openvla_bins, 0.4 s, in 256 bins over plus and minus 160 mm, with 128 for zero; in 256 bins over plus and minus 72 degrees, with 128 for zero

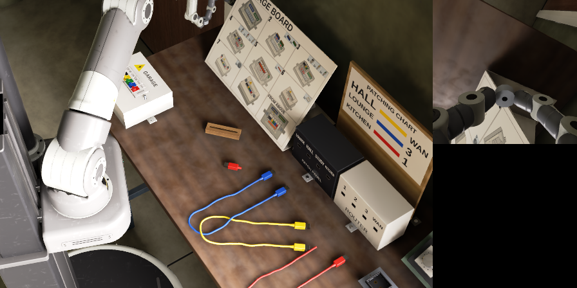R -37 -385 2049, 10 66 75, 56 -65 50, 19, tips 0 -22 175, 30 103 173, 0 20 177, -30 106 172. Camera 1521, 0 -62 -79

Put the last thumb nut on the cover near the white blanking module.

94 136 54 127 134 136 7 128 128 128 128 128 128 128 128 128 128 128 128
